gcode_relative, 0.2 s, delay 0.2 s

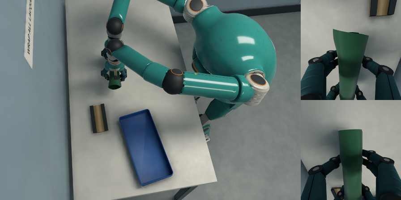R 493 -262 75, 8 -4 -100, -94 32 -9, 36, tips 0 -26 145, 12 28 146, -12 28 146. L 532 -154 75, 8 -3 -100, 95 -31 9, 37, tips 0 27 145, 12 -27 146, -12 -27 147. Base. Camera 703 529 1197, -23 -40 -89, -91 41 5

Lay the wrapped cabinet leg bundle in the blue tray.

T1 G91 G1 X3.0 Y28.9 Z-0.2 A0.0 B0.0 C1.0 S21.5
T2 G91 G1 X1.2 Y29.9 Z0.8 A0.0 B0.0 C1.1 S21.5
